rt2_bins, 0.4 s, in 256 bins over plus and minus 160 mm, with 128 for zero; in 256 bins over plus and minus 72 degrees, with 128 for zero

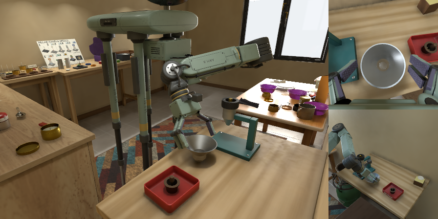R 522 -288 67, 58 -15 -80, -24 -97 0, 120. Camera 814 -797 417, -60 70 -38, 76 65 -2

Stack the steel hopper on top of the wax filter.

0 133 127 117 128 128 128 48
